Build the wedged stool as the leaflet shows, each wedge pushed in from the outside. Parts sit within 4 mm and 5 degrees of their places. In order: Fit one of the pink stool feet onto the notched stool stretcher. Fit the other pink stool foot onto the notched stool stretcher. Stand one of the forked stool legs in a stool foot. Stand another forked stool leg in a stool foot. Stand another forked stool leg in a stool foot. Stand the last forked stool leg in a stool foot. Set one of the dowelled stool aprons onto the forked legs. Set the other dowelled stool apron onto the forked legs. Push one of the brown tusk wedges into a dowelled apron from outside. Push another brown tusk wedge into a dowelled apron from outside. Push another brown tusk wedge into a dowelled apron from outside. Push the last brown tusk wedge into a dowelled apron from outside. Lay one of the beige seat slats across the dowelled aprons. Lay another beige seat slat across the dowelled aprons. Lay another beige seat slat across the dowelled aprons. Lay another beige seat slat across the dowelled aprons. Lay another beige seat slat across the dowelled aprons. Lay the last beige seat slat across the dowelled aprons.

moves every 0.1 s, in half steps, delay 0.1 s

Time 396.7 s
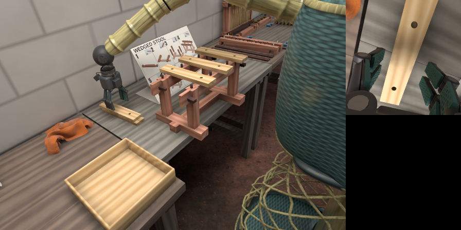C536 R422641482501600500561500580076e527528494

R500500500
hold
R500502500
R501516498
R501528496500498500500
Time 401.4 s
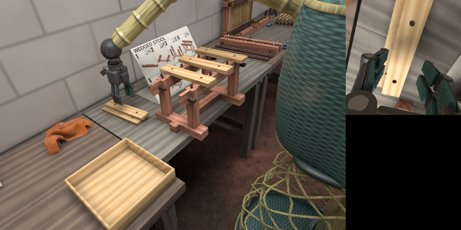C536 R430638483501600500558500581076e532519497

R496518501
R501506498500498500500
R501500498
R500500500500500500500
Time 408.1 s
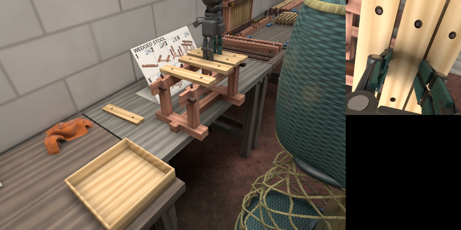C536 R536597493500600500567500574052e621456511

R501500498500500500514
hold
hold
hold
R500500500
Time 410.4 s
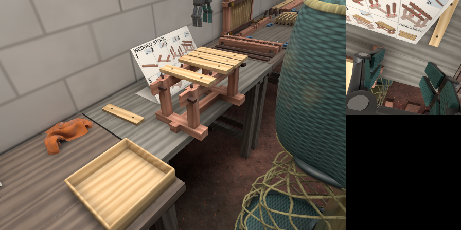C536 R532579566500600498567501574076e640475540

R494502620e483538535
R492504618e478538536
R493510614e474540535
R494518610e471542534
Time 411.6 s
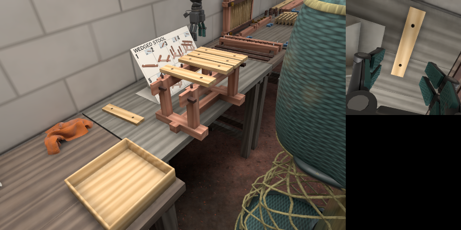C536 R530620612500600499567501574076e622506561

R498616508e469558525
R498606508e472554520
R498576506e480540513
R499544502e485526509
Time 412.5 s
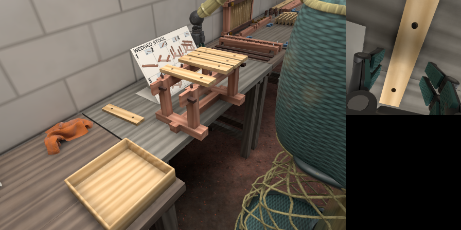C536 R529645615500600500567500574076e615519566

R499528496
R499534496
R498528499
R500514500
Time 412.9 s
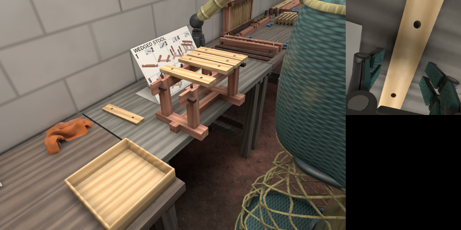C536 R529652614500600499567500574076e612522567

R501502498
R501498498500500500460
R501498498500500500460
R500498500500500500460
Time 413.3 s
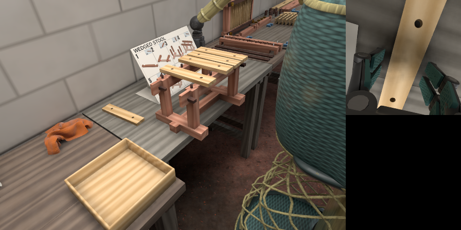C536 R529652614500600499567500574060e612523567

R500498500500500500460
R500498500500500500490
R499498498500500500490
R499498498500500500490
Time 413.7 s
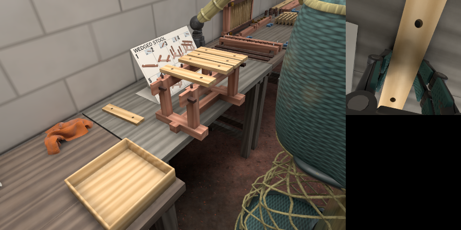C536 R529652614500600499567501574052e613523567

hold
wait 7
R501490498
R501478498
R499454496
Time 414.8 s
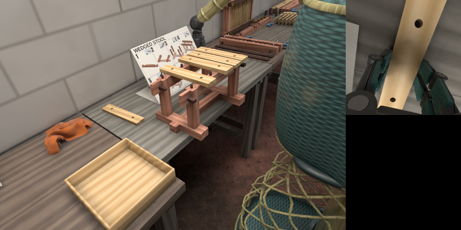C536 R529650614500600499567501574052e613521566

R500430494e523464490
R499400489e531450485
R499382487e532440479
R497370487e532436473
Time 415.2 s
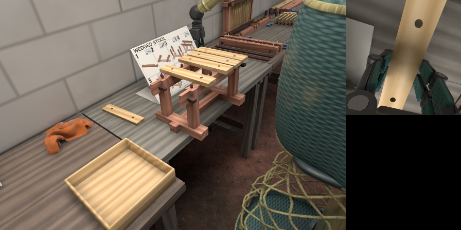C536 R529627612500600500567501574052e619511563

R498368485e530438471
R496370484e528442470
R496372484e526446472
R496372483e524450471
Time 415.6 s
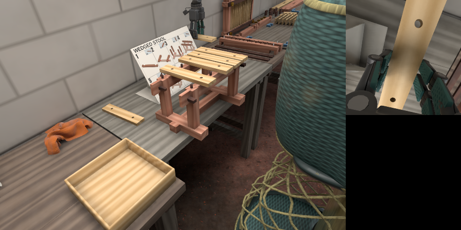C536 R529599609499600499567501574052e626498557

R496376476e521450468
R495392455e519450466
R493414432e518448463
R487442406e514450460
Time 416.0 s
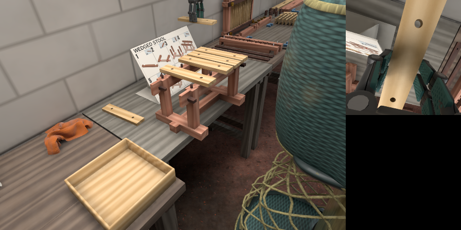C536 R528580600500600499567501574052e631487550

R486466387e511452459
R486480379e508456461
R485486374500500500500e504458460
R486490372e500460461
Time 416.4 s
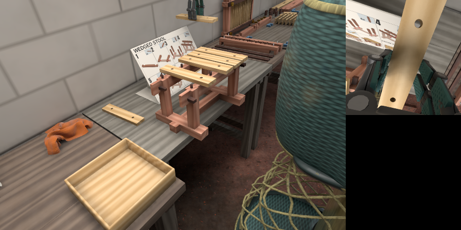C536 R526574575500600500567500574052e633476540

R485492374e496462460
R485496374e490464460
R485502374e483466461
R485508374e480468460
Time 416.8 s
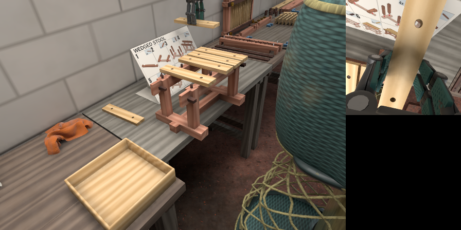C536 R523574544500600501567499574052e632468531

R485514374e474470458
R485516374e468472457
R485518374e464474456
R487520375e460476455
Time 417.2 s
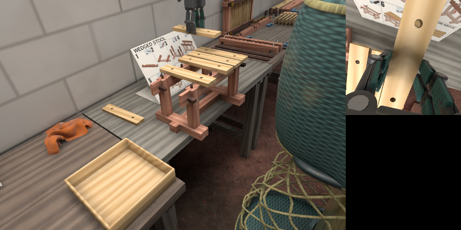C536 R520578517500600501567499574052e625461521

R486522379e457478452
R486524379e451480450
R485526376e448482447
R485528376e444484444
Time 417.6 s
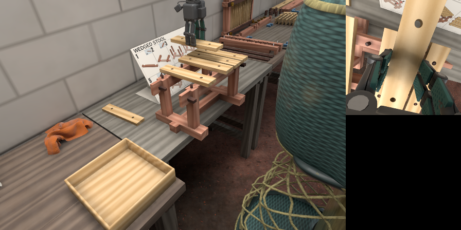C536 R518583491500600501567499574052e615456508

R488532381e442488444
R490534404498500499500e448494453
R493534432e455500468
R494528461
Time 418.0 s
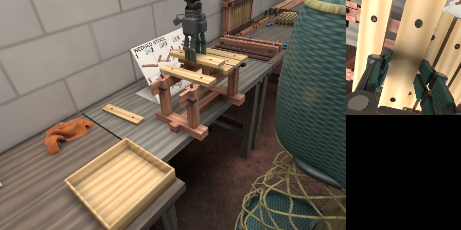C536 R516591472501600501567499574052e603454497

R498520485
hold
hold
hold
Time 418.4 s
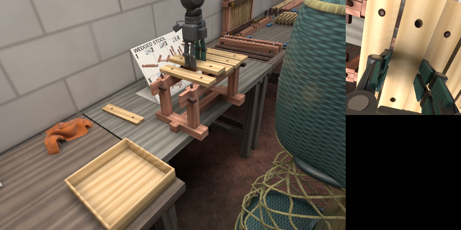C536 R516592471501600500567499574052e601454496

R499502498
R499504498
R500506500
R500508500
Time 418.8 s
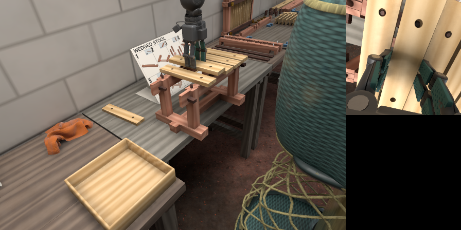C536 R516594471501600500567499574052e600455496

R500510500
R500512500
R501512498
R501510498499500502500
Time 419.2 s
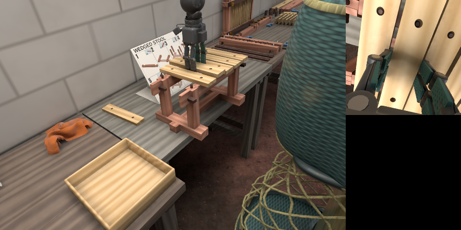C536 R516596471501600500567499574052e598455496

hold
hold
R500502500500500500514
hold
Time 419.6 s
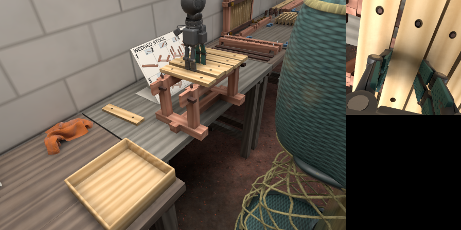C536 R516597471500600500567500574057e598455496

hold
hold
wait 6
R500494500
R496486499
